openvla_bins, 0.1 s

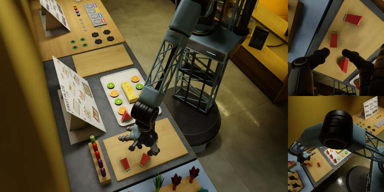R 3 243 1128, 0 66 76, -78 -47 41, 32, tips 0 -29 176, 30 120 162, 0 27 179, -30 125 157. Base. Camera 1129, 0 -66 -75

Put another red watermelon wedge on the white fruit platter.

129 129 128 128 130 129 55 128 128 128 128 127 129 128 128 128 128 128 128 128 128 128
